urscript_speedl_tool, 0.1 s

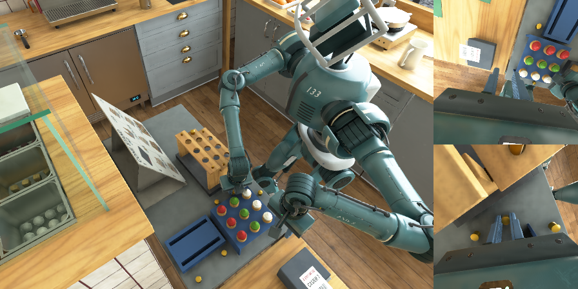R 53 950 554, -4 99 15, 95 -1 31, 17. L 176 749 315, -1 100 0, -61 0 79, 29. Base. Camera 966, -1 77 64, 100 1 0

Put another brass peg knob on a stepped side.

speedl(in_tool([0.004, -0.002, -0.021, 0.00, 0.00, 0.00]), a=5) # right
rq_move(255) # right
speedl(in_tool([0.000, 0.000, 0.000, 0.00, 0.00, 0.00]), a=5) # left
rq_move(188) # left
set_base([0.000, 0.000, 0.00])
